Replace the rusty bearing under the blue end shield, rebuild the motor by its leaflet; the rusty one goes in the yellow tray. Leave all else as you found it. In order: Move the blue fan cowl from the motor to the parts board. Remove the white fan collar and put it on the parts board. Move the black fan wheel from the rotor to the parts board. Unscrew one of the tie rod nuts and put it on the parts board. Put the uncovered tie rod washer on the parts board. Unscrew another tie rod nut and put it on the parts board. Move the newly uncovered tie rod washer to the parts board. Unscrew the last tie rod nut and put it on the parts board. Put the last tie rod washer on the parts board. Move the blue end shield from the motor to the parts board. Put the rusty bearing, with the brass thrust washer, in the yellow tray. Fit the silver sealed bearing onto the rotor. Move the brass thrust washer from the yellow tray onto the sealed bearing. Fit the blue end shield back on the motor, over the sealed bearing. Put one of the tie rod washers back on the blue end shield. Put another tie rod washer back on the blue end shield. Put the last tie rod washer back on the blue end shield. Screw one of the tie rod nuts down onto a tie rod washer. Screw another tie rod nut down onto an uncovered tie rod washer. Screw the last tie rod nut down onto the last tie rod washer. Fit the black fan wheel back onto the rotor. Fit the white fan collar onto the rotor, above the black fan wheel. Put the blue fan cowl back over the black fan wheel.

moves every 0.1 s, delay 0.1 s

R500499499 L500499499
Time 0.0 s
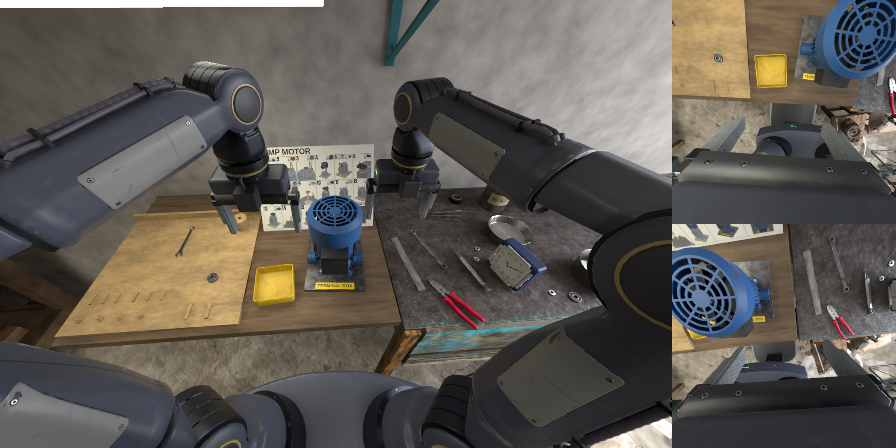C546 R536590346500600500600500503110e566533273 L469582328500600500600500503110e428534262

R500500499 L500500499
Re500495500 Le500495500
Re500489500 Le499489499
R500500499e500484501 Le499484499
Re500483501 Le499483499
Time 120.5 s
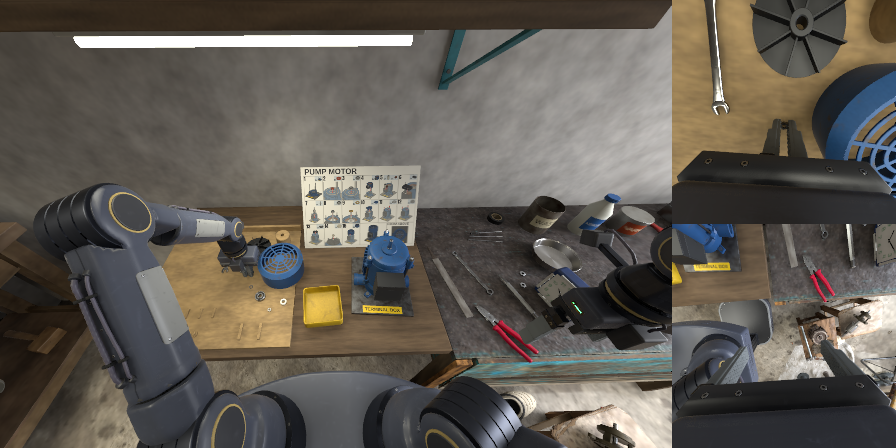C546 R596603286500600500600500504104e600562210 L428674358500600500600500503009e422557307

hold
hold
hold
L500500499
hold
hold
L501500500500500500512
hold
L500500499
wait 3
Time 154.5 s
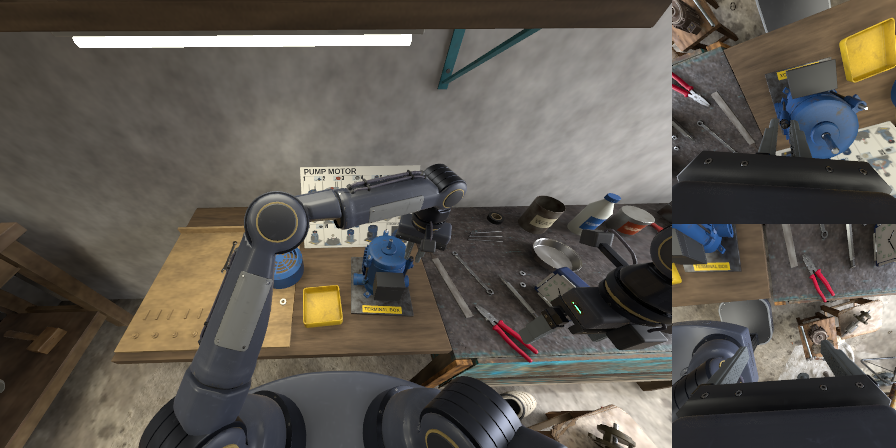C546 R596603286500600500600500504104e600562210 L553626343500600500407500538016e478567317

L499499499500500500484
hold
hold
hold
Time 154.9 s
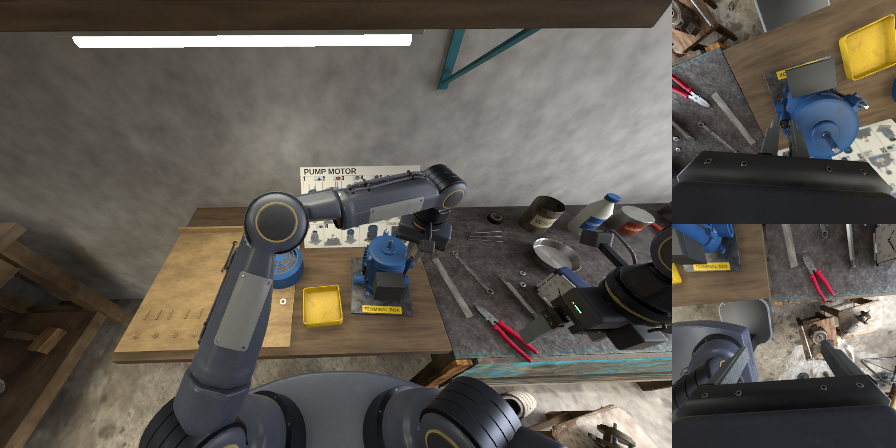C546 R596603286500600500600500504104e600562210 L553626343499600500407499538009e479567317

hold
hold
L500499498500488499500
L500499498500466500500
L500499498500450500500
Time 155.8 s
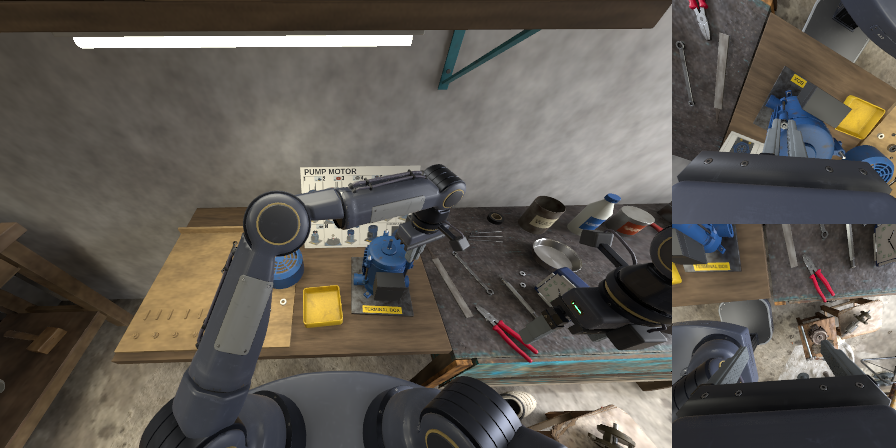C546 R596603286500600500600500504104e600562210 L552626343500600500419500442009e480563314

L501499498500444500500
L501499498500443500500
L501499499501443499500
L501499499501443499500
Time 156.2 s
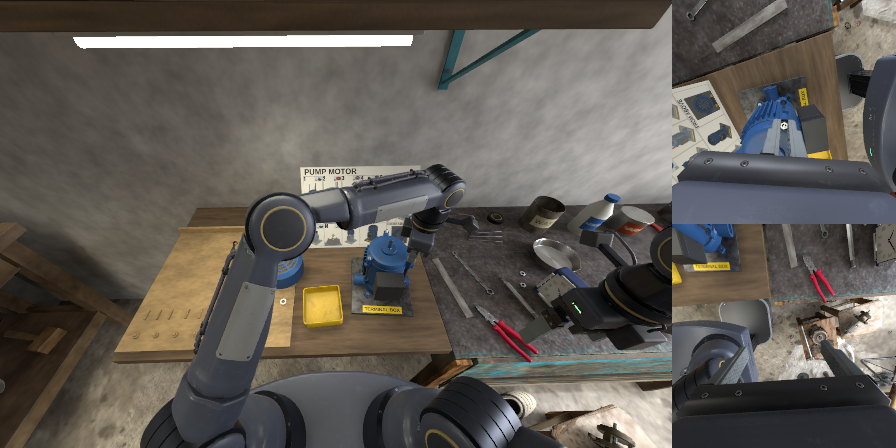C546 R596603286500600500600500504104e600562210 L552626343499600500485500401009e482560310

L502499499500443499500
L502499499500444499500
L502499500501442499500e505496492
L501499500501444499500
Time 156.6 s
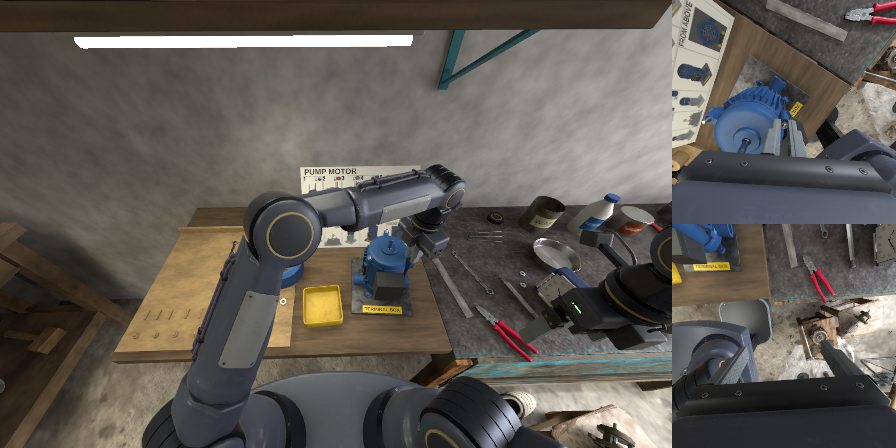C546 R596603286500600500600500504104e600562210 L552626342499600500553500415009e484558307

L501499500501443499500
L501499500500443499500
L501499501500443500500
L501499501501443500500
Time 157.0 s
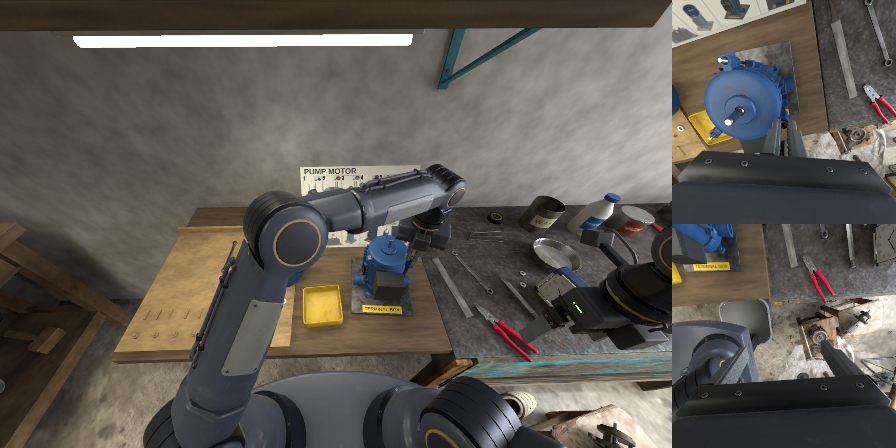C546 R596602286500600500600500504104e600562210 L552626342500600499598500479009e486556304

L500499501501443500500
L500499501501442499500
L500499501501442499500
L500499501501443500500
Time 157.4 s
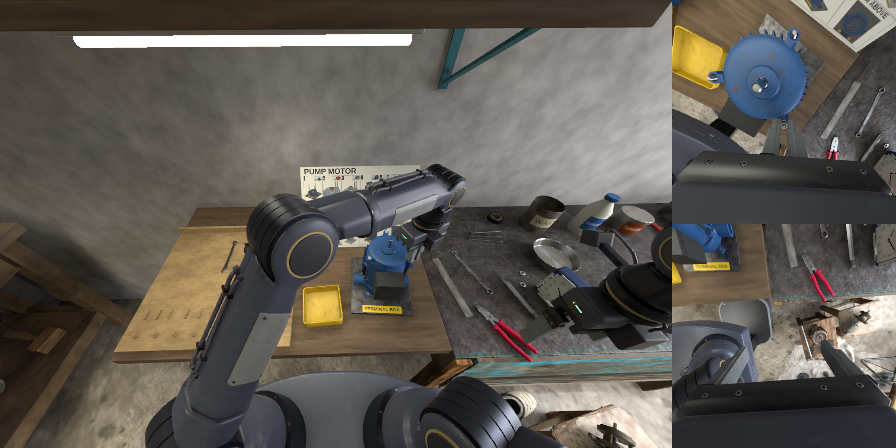C546 R596602286500600500600500504104e600562210 L553626342500600499577501563009e489554298

L499499501501442500500
L499499500501443500500
L499499500501444500500
L499499500501455500500
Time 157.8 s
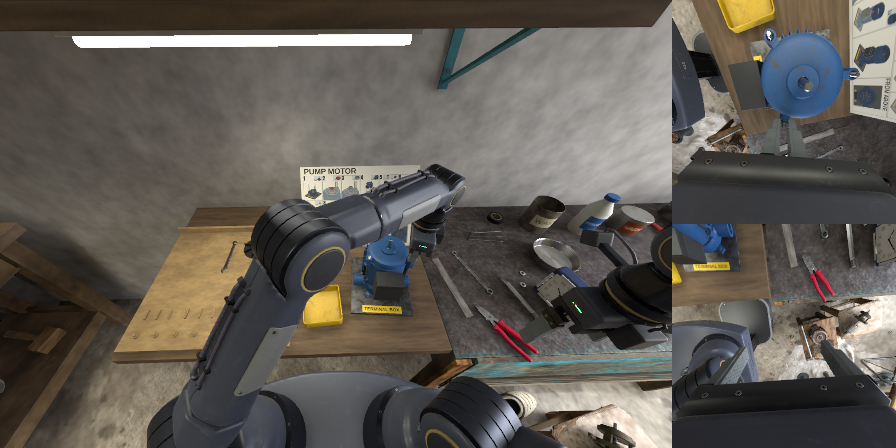C546 R596602286500600500600500504104e600562210 L553626342500600500507500600009e493553294

L499499500501477500500
L499499499500493500500
hold
hold
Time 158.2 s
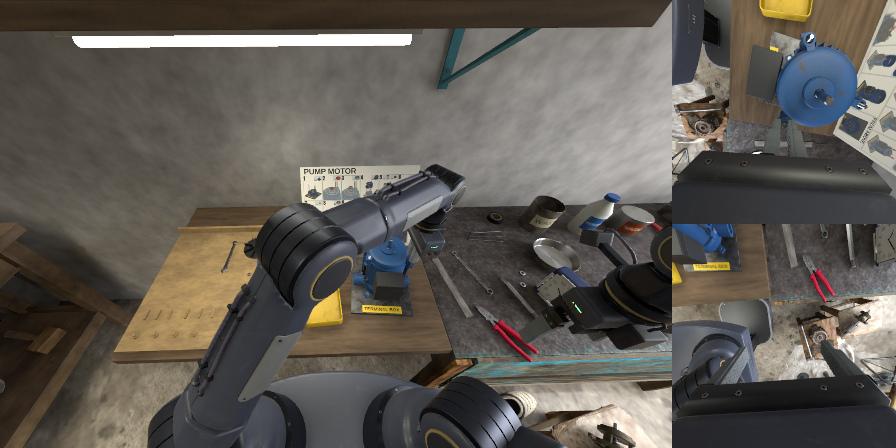C546 R596602286500600500600500504104e600562210 L553626342500600500486500599009e494553292

L499499499500500500510
L499499499500500500507
hold
hold
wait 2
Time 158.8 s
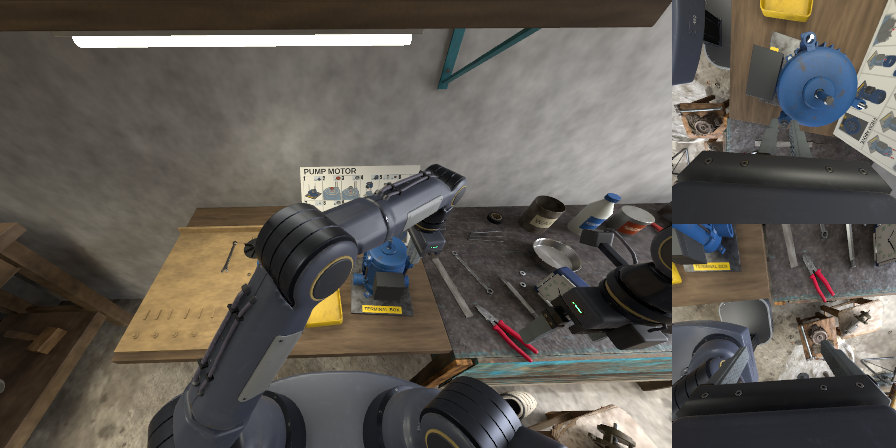C546 R596602286500600500600500504104e600562210 L553626342500600500486500599016e494553292

L499500500500512500500
L499500500500534500500e493501509
L499499499500550500500
L498499499500555500500
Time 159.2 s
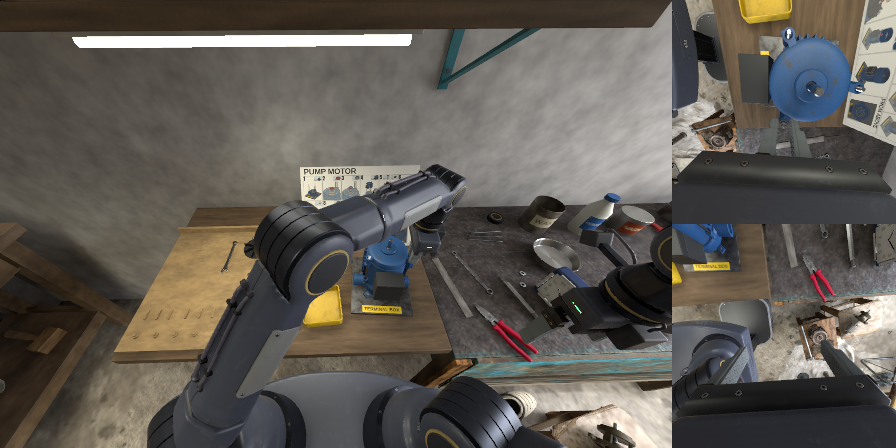C546 R596603286500600500600500504104e600562210 L553626343500600500526500597016e492553295

L499499499500556500500
L499499499500557499500
L499499499500556499500
L498500499500557500500
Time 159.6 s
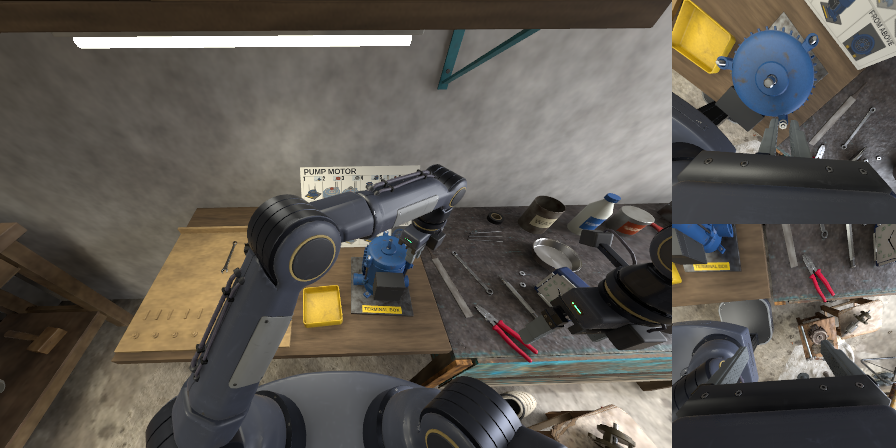C546 R596603286500600500600500504104e600562210 L553626343500600500588500547016e488554299

L499500499500555500500
L499500499500556500500
L499499499500556500500
L499499499500556500500
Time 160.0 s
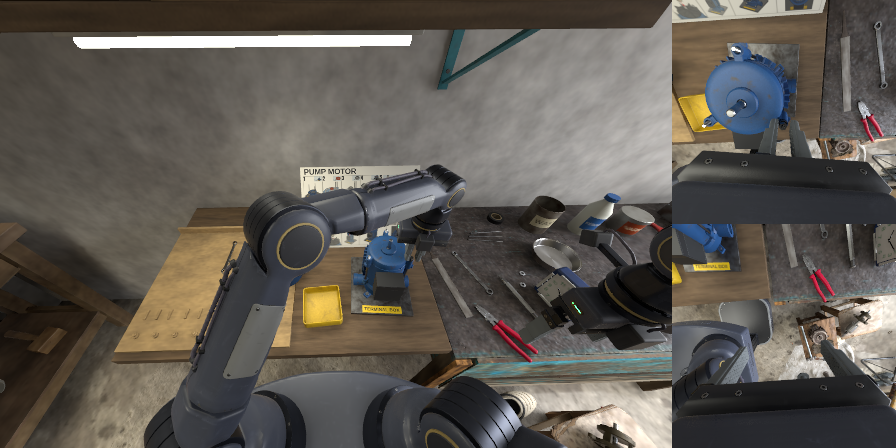C546 R596603286500600500600500504104e600562210 L553626342500600500596500470016e486556303

L499499499500557500500
L499499499500557500500e493508513
L499499499500557500500
L499500500500557500500
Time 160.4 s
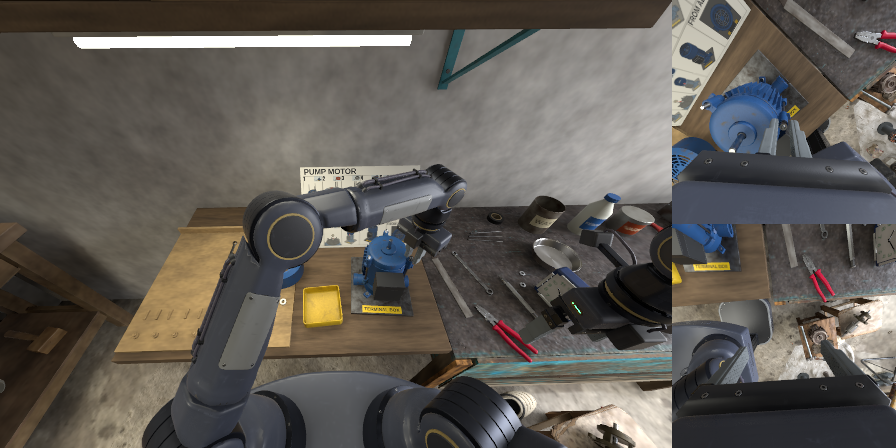C546 R596603286500600500600500504104e600562210 L553626342500600500544500410016e483558308

L499500499500556500500
L499499499500556500500
L498499499500556500500
L499499499500556500500
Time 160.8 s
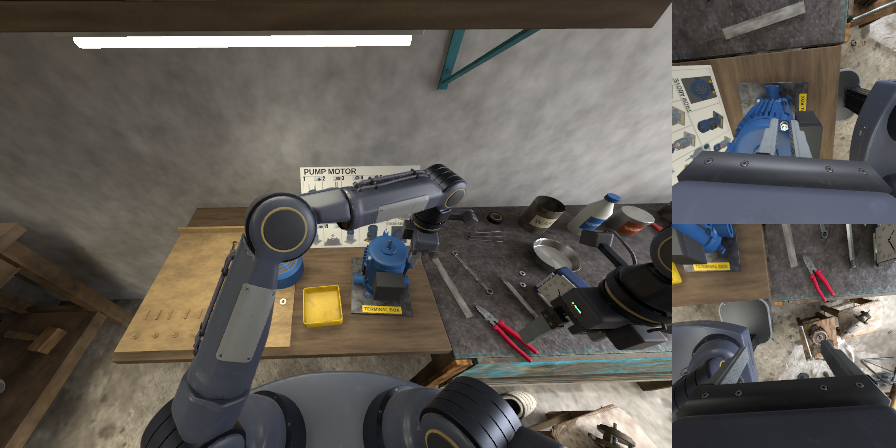C546 R596603286500600500600500504104e600562210 L553626343500600500465500406016e481561311

L499500499500556500500
L499500499500556500500
L499499499500556500500
L499499499500556499500
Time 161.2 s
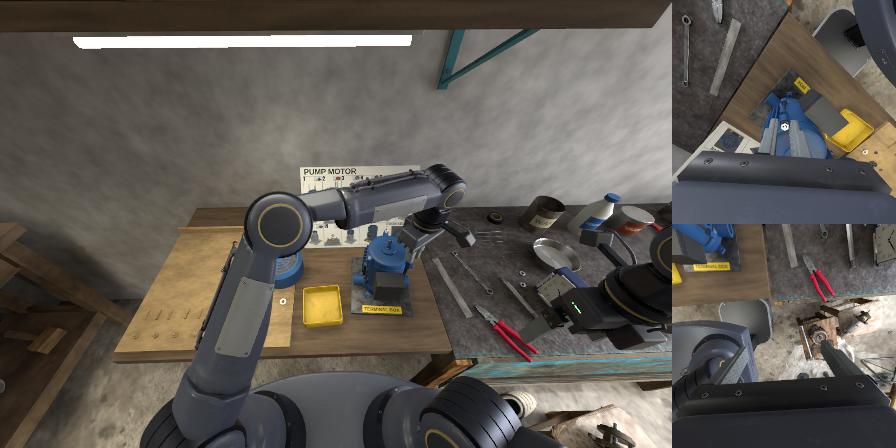C546 R596603286500600500600500504104e600562210 L553626343499600500409499459016e480564314

L499499499500557499500e496510509
L498500499500556500500
L499499499500545500500
L500499499500523500500
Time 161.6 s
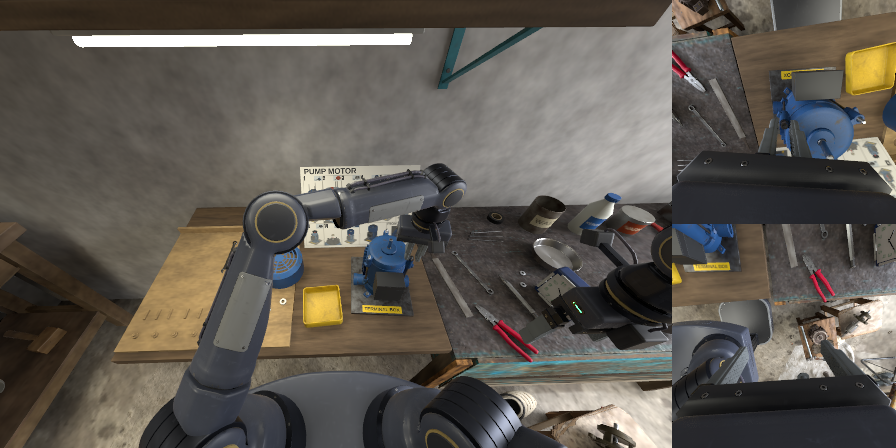C546 R596602286500600500600500504104e600562210 L553626343500600500405500533016e478567317

hold
hold
L499499498500499500484
hold
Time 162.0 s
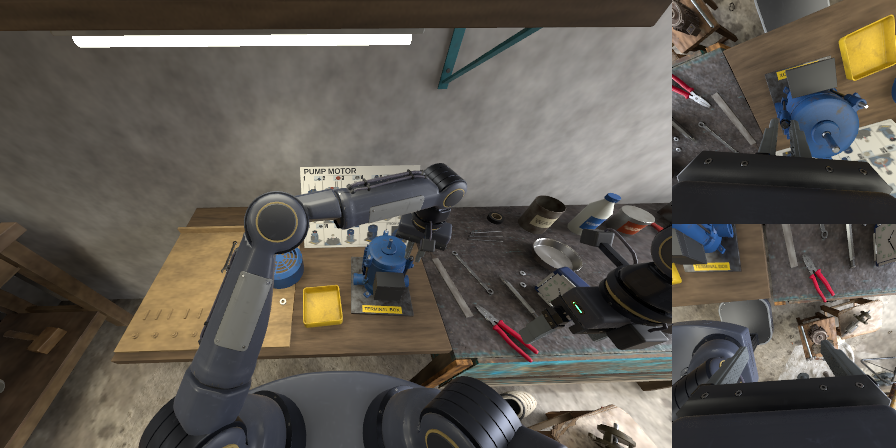C546 R596602286500600500600500504104e600562210 L553626343500600500407500538016e479567317

L498499499
hold
hold
hold
L500499499500488499500
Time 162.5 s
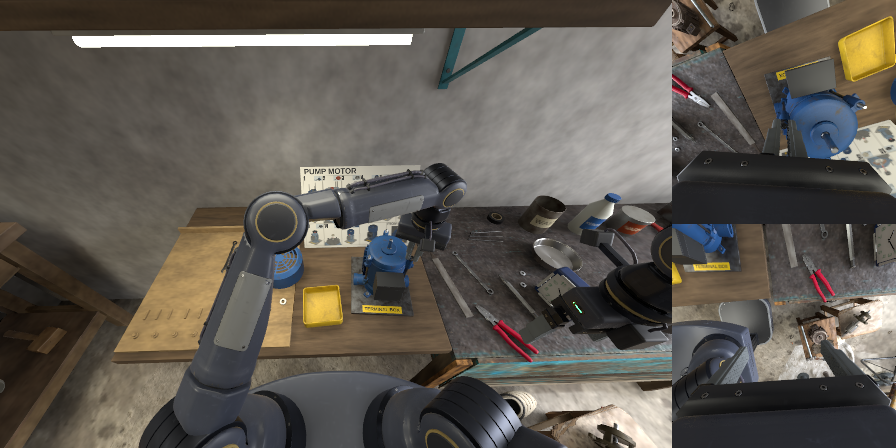C546 R596602286500600500600500504104e600562210 L552626343499600500407500537009e478567317

L500499499500466500500
L500499499500449500500
L500499499501441500500
L500499499501440500500e503493494
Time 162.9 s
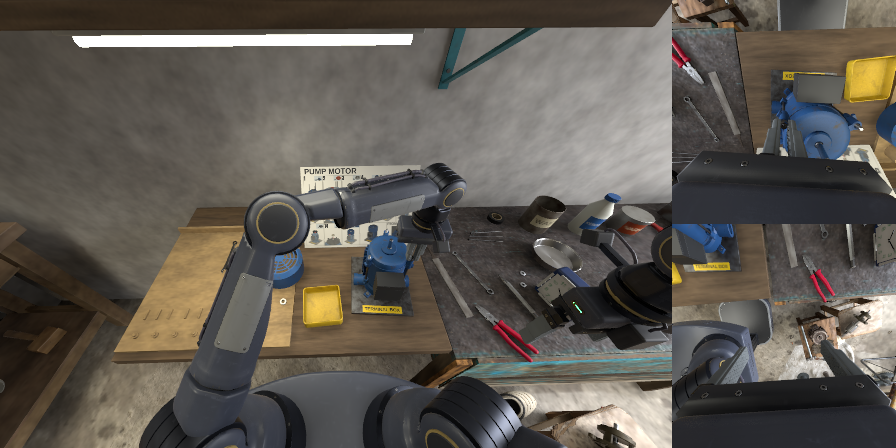C546 R596602286500600500600500504104e600562210 L552626343500600499401500487009e480564315

L500499499501441500500
L500499499500441500500
L501499499500442500500
L501499499500441499500
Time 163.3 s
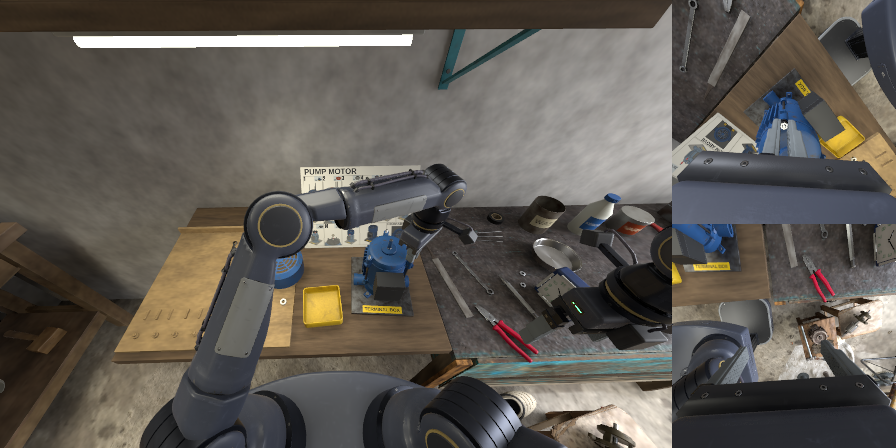C546 R596603286500600500600500504104e600562210 L552626343499600499443499418009e481562312

L501499499501442499500
L501499499501441500500
L501499499500442500500
L501499500500442499500
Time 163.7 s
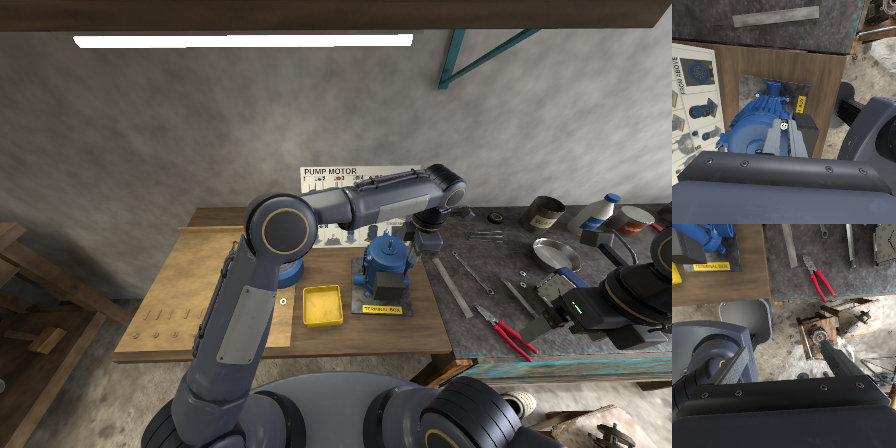C546 R596603286500600500600500504104e600562210 L552626342499600500523500403009e483559308

L501499500501441499500e504495492
L501499500501441499500
L501499500501440499500
L501500500501440500500
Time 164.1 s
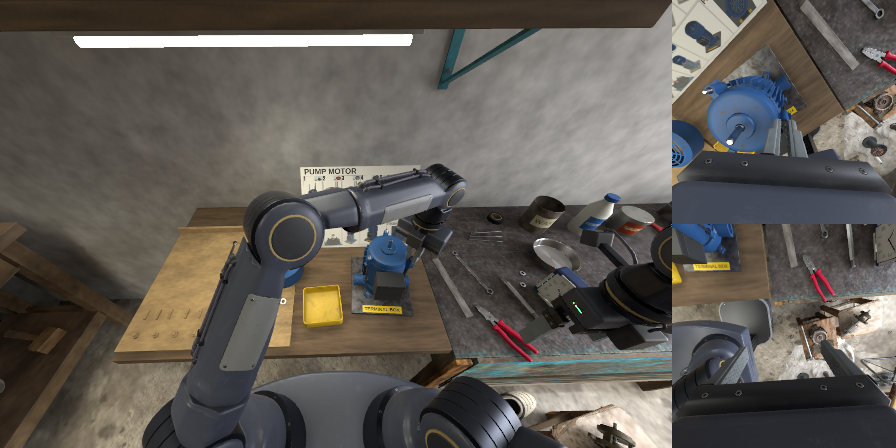C546 R596602286500600500600500504104e600562210 L552626342500600500587500451009e485556304

L501500500501441500500
L500500500501441499500
L500500500501442499500
L500500500500441499500
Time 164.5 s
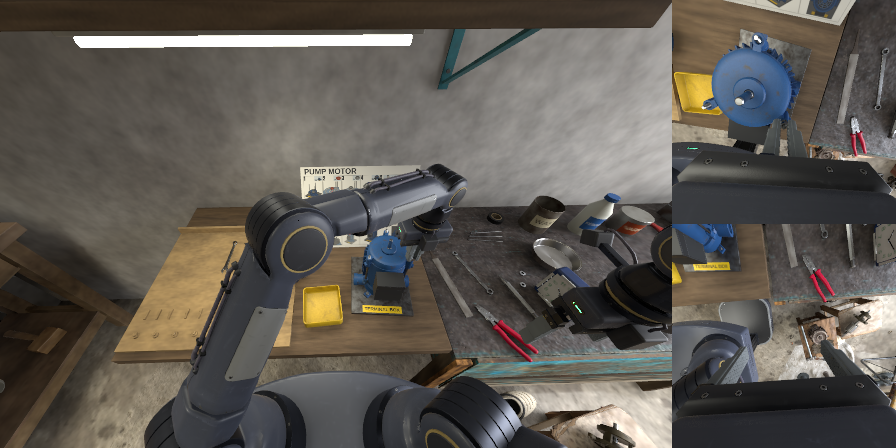C546 R596602286500600500600500504104e600562210 L552626342500600500595500532009e488554300

L500500500500440500500
L500500500500442500500
L500500500501442500500
L500500500501442500500
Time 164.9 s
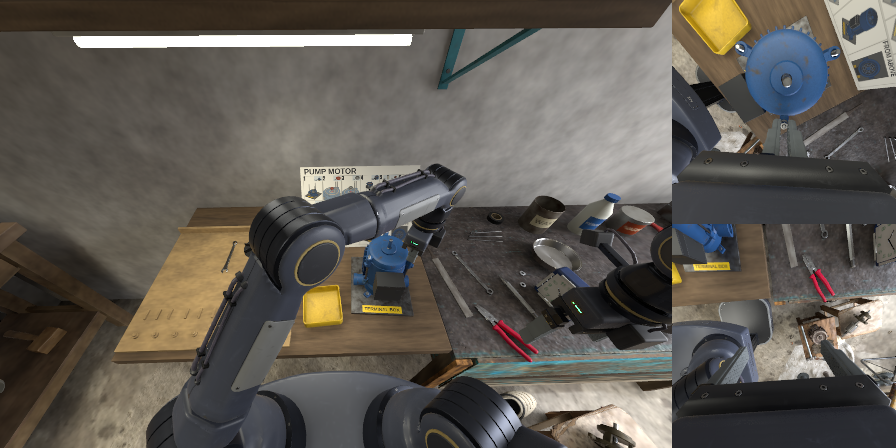C546 R596602286500600500600500504104e600562210 L553626343500600499540501592009e492553295

L499500500501441500500e507499491
L499499500500454500500
L499497499500476500500
hold
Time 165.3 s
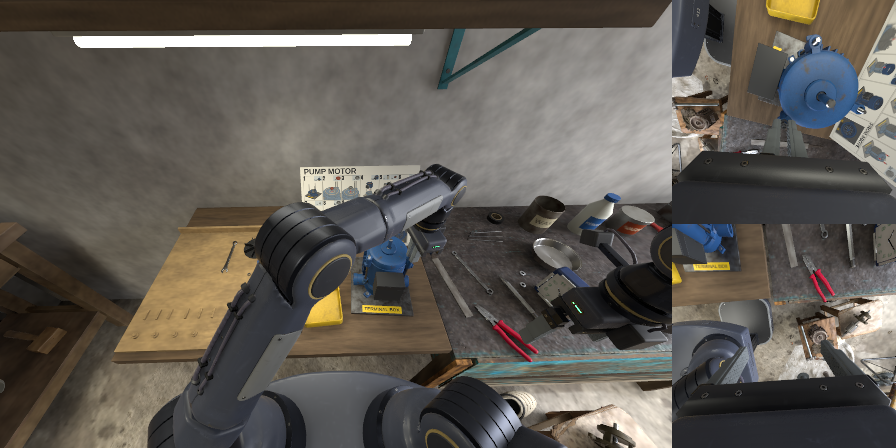C546 R596602286500600500600500504104e600562210 L553626343500600500470500595009e494553292

hold
hold
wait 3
L498499499
hold
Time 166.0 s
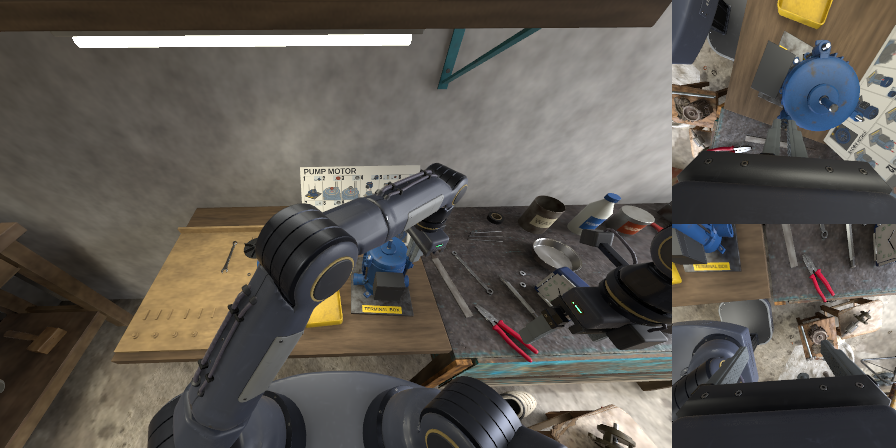C546 R596602286500600500600500504104e600562210 L552625342500600500468500595009e494553292

hold
hold
L499488500
L496477499
L482474496500507500500
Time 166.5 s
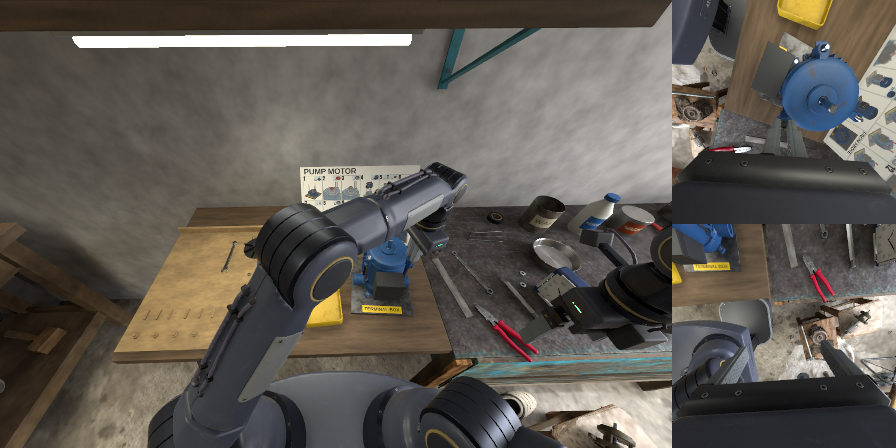C546 R596602286500600500600500504104e600562210 L552622343500600500468500595009e493552292

L465478494500514500500
L452487492500519500500
L445496491500522500500
L444505491500524500500
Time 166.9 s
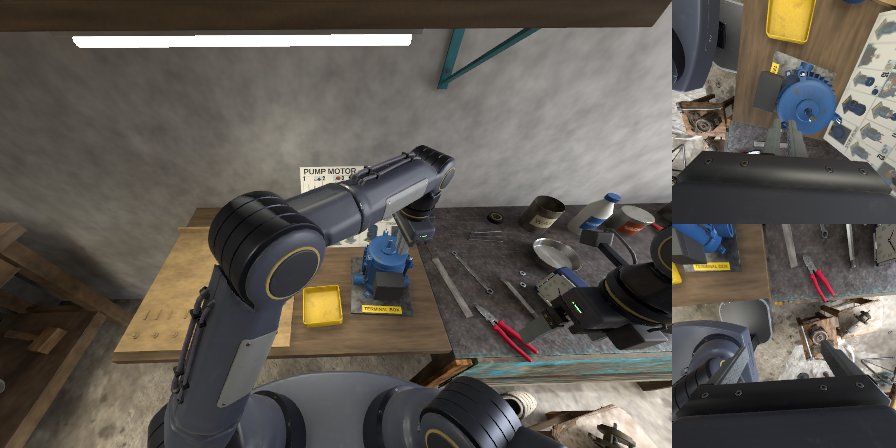C546 R596602286500600500600500504104e600562210 L538615340500600500488500599009e478542287

L444511491499525500500
L446517491499524500500
L447522491500524500500
L450526492500523500500
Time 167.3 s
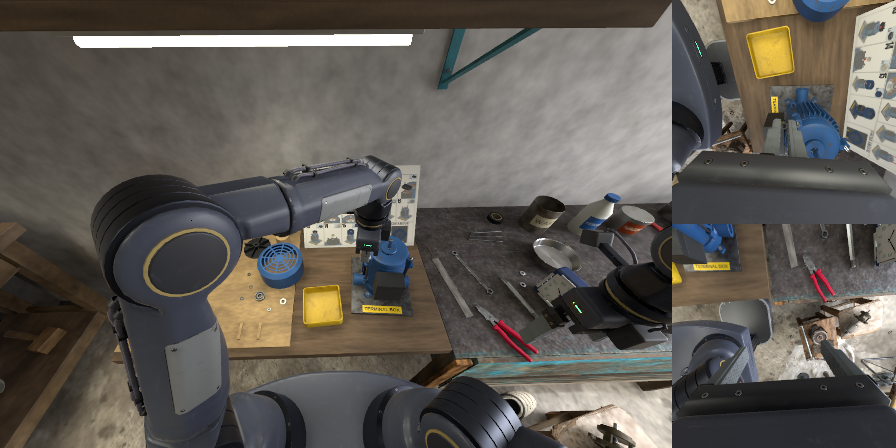C546 R596602286500600500600500504104e600562210 L515621337501600500523500597009e461536284

L450530492500524501500
L452530492500523501500
L453530492500523500500
L452530492500524500500
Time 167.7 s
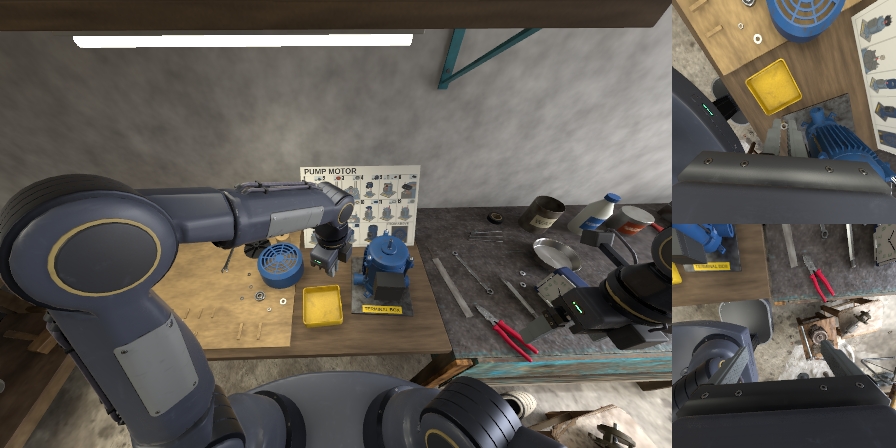C546 R596602286500600500600500504104e600562210 L495633334500600500554500584009e449535283

L451530492500524500500
L451530492500524500500
L451530492500523500500
L452530492500523500500
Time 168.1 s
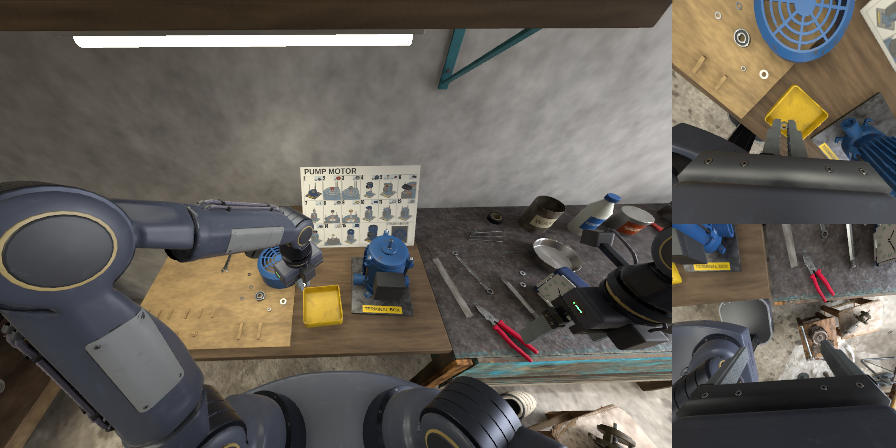C546 R596602286500600500600500504104e600562210 L475646331500600500580500560009e440536283

L452530492500523500500
L451531492500524500500
L453530493501523500500
L454530492500523501500
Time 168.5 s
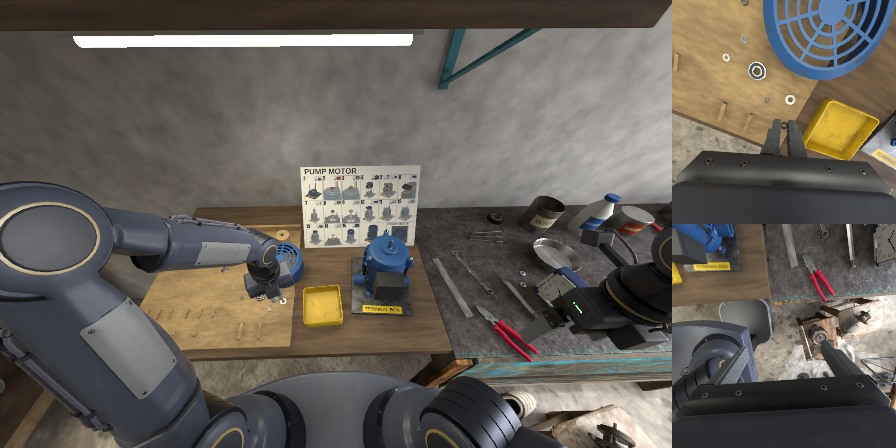C546 R596602286500600500600500504104e600562210 L458657328501600500594500535009e434538285

L459527493500521501500
L470524495500515500500
L481522496500509500500
L492516498
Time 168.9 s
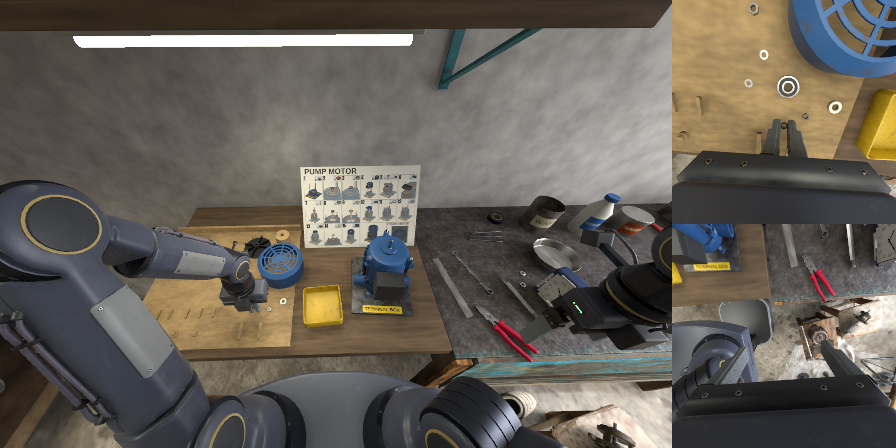C546 R596602286500600500600500504104e601562210 L441670325501600500600499506009e426544291

L498510499
L500504500
L500501500501500500500
hold
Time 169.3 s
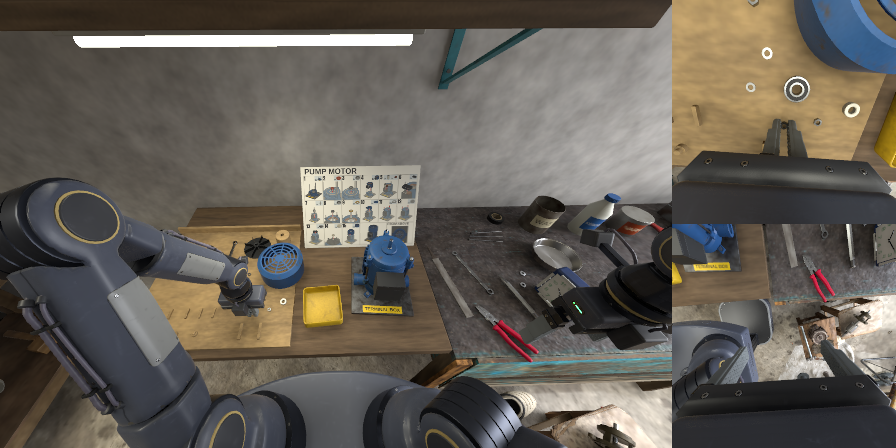C546 R596602286500600500600500504104e600562210 L440674325500600500600500504009e427545294

hold
L500500499500500500512
hold
hold
hold
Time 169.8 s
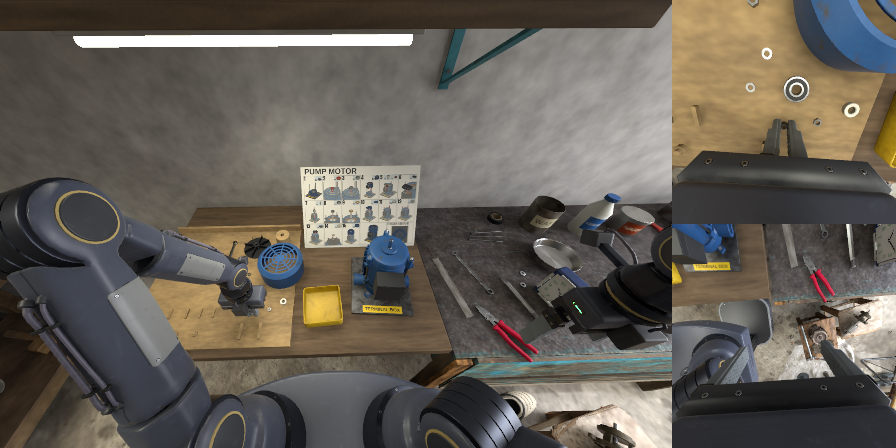C546 R596602286500600500600500504104e600562210 L440674325500600500600500504009e427545294

hold
hold
L500498500
L501489500
L505478500500501500500
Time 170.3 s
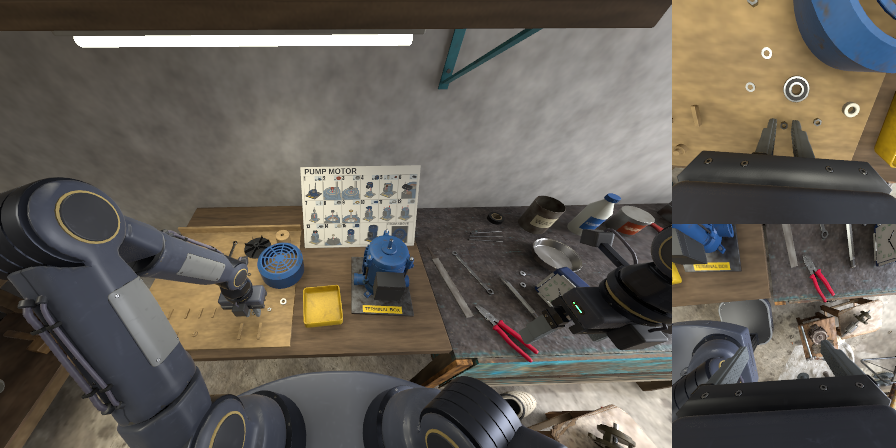C546 R596602286500600500600500504104e600562210 L440674325500600500600500504021e427544292

L520471503500504500500
L537470505500506500500
L547470507500507500500
L547470507500507500500
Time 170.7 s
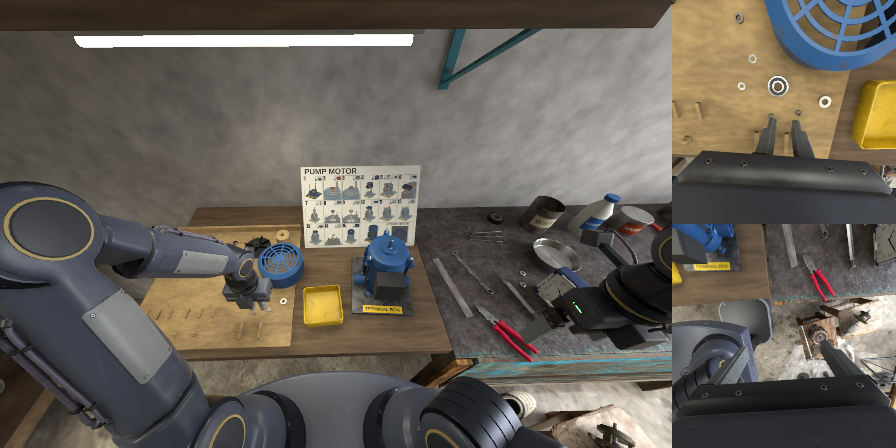C546 R596602286500600500600500504104e600562210 L451662327500600500600500498021e430539286

L547469507500508500500
L547469507500508500500
L547470506499508499500
L548470507499508499500
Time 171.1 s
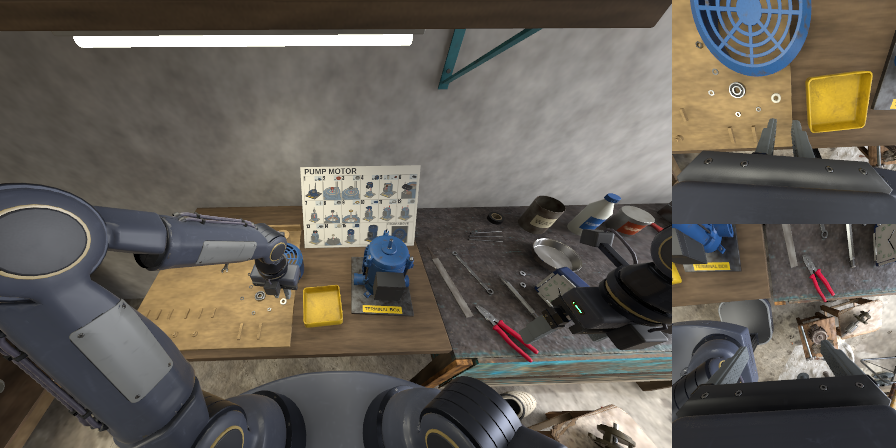C546 R596602286500600500600500504104e600562210 L470649330499600500599501487021e436538284

L548470507500508499500e513501508
L548470507500507500500
L546470507500507500500
L548469507500508500500
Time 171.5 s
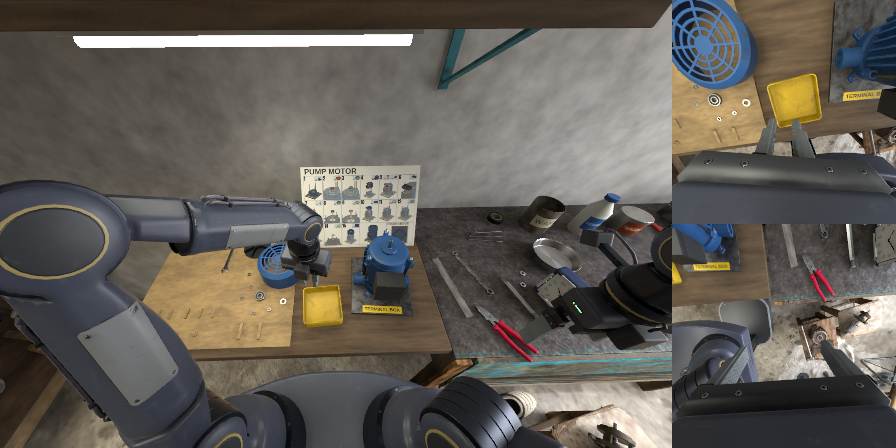C546 R596602286500600500600500504104e600562210 L490637333500600500597500476021e442538288

L548469506500508499500
L546470506500507499500
L548471507500508500500
L550474507500508500500
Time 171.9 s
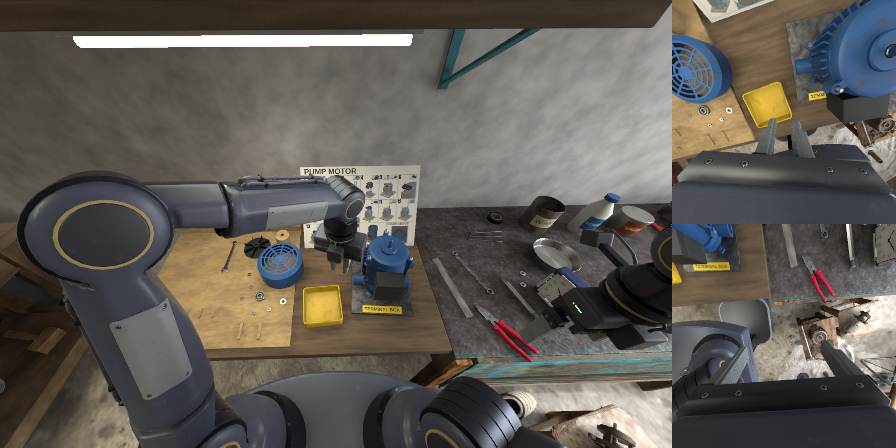C546 R596602286500600500600500504104e600562210 L510624336500600500594500466021e453540293

L551481508500508500500
L554485508501508499500
L555492508501508499500
L553497507500507500500
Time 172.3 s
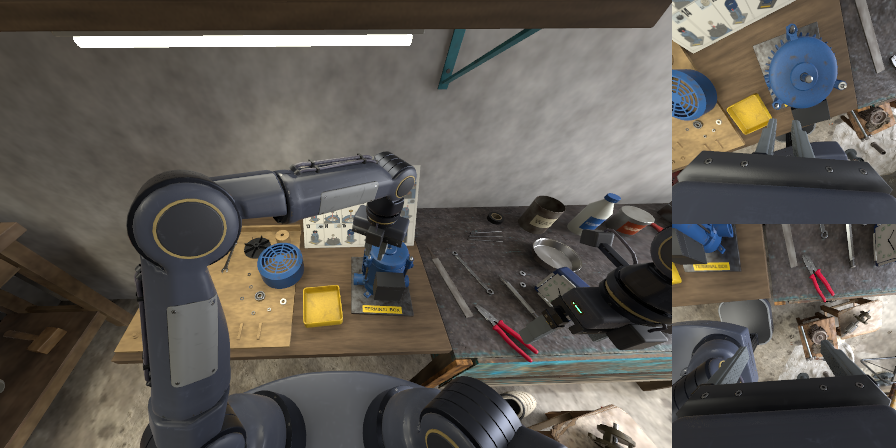C546 R596603286500600500600500504104e600562210 L532616339500600500589500455021e469546299

L550506507500507500500
L542514506501506499500
L524522504
L508526501
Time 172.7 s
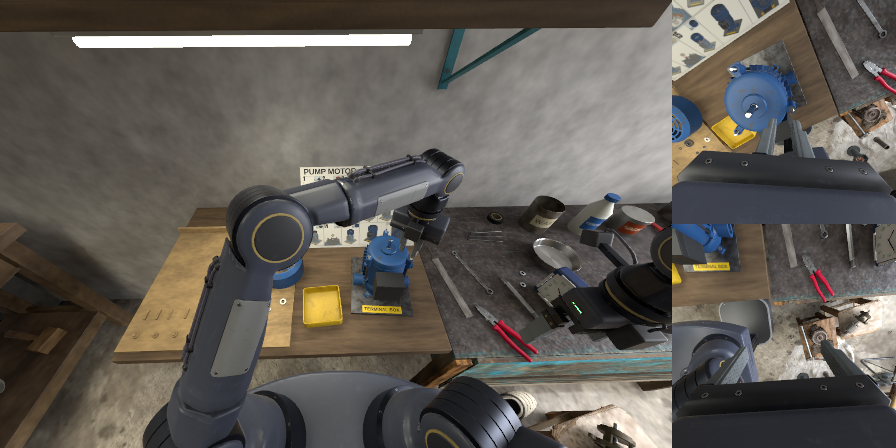C546 R596603286500600500600500504104e600562210 L551620342500600500585500447021e484555304

L498521500
L498513499
L499505499500500500500
hold
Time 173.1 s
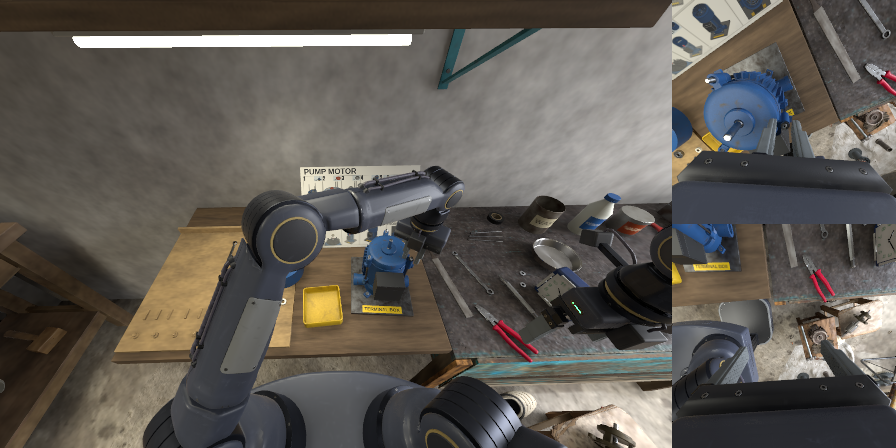C546 R596602286500600500600500504104e600562210 L552627343500600500585500447021e485556305

hold
L499502499500500500479
hold
hold
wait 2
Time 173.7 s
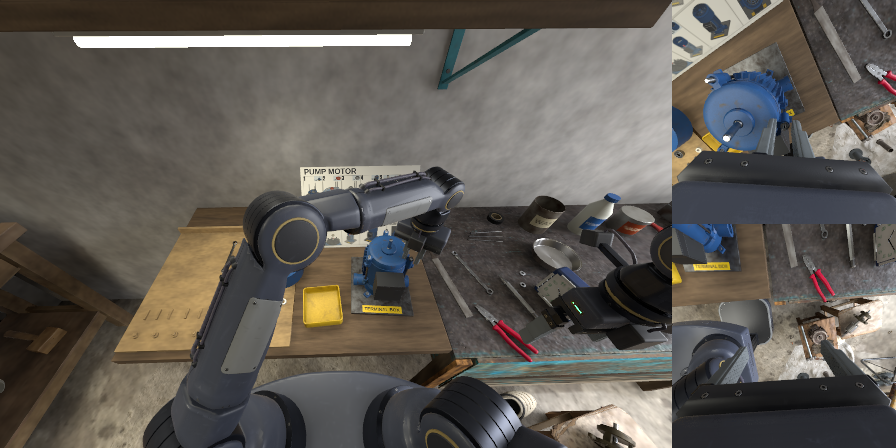C546 R596603286500600500600500504104e600562210 L552627343500600500585501447015e485556305

hold
hold
hold
L499498499
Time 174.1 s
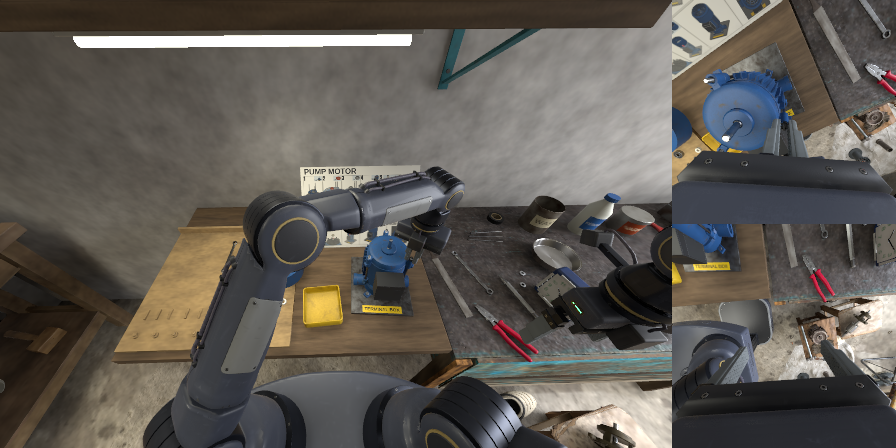C546 R596602286500600500600500504104e600562210 L552627343500600500585500447010e485556305

L499493499
L499487499
L498482499
L494474500
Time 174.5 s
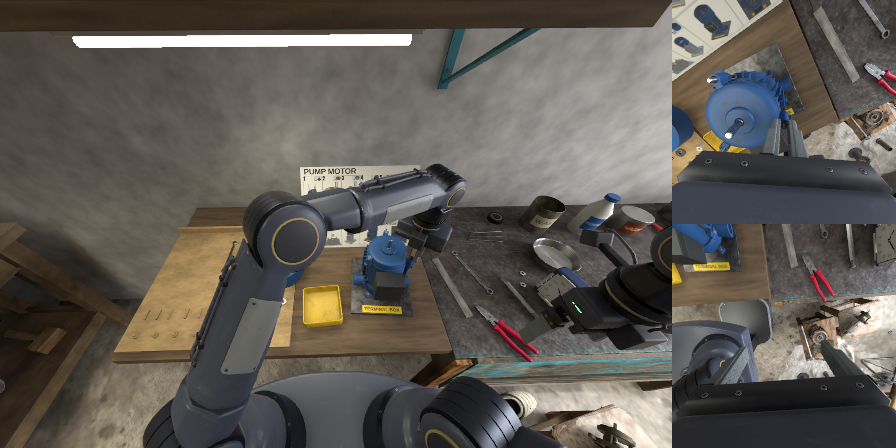C546 R596602286500600500600500504104e600562210 L552624343500600500585500447010e485556304

L487469502500499499500
L470478505500496500500
L454491508500494500500
L444499510500493500500
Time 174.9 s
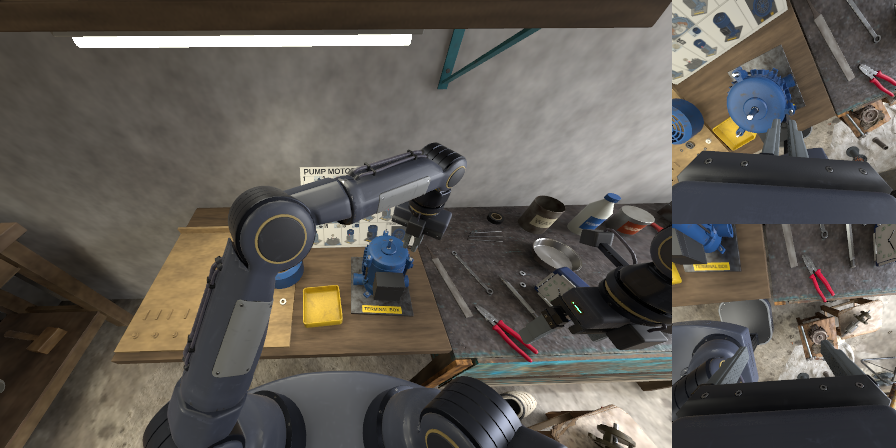C546 R596603286500600500600500504104e600562210 L544615344500600500586500450010e476550302

L443502511500493500500
L445506510500493500500e461490498
L446509510499493500500
L447513510500493501500
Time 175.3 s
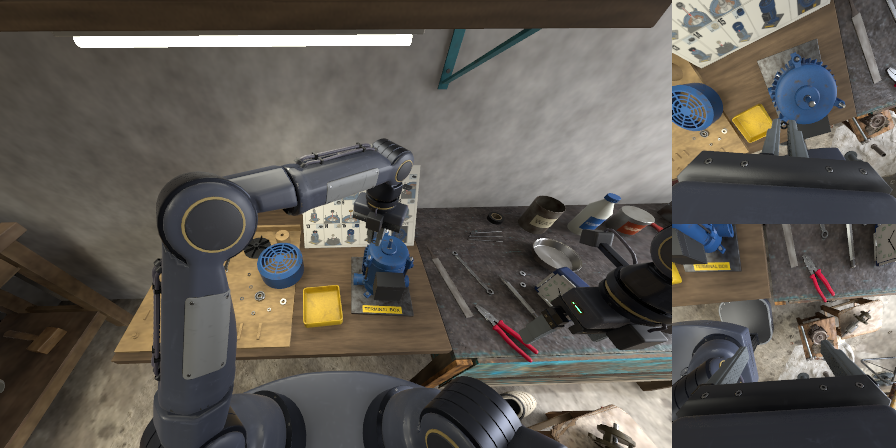C546 R596602286500600500600500504104e600562210 L521617349501600500591500459010e459545300

L448516510500493501500
L448518509500493500500
L448518509500493500500
L447519510500493500500
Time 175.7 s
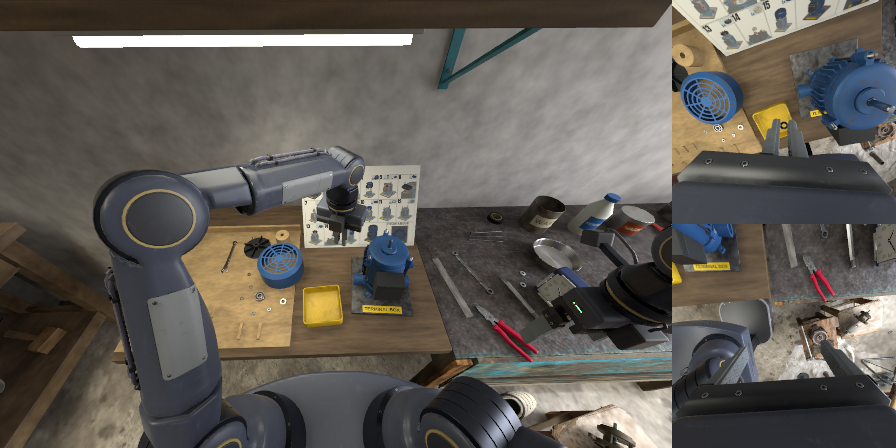C546 R596602286500600500600500504104e600562210 L500624353500600500595500468010e447543298

L449518510500494500500
L447519510500493500500
L447519509500493500500
L449519509500493500500
